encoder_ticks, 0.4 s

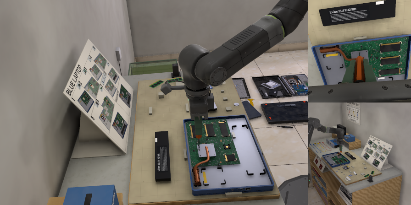R joints -52 48 60 0 72 -152, 486 446 131, 0 0 -100, 42 -91 0, 17. Torso joints 473. Base. Camera 226 1138 724, 42 -72 -55, -89 -44 -10
1453,2597,2733,2049,2865,316,17,473,0,0,2048

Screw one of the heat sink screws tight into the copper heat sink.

1452,2595,2733,2049,2867,317,0,473,0,0,2048
